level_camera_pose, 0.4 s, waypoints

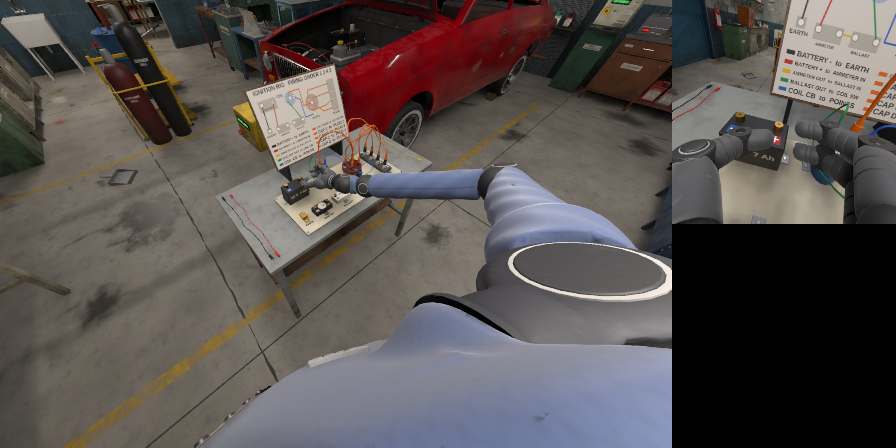R -136 725 864, -65 38 65, 66 -13 74, 23, tips 0 -24 159, 15 22 160, -15 22 160. Base. Camera 1722, 0 79 61, 100 0 0
R466681466435538565566487574023t500500500i500500500m500500500 B500500500

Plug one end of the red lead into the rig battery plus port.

R466682467435538565566487574023t500499501 B549485556
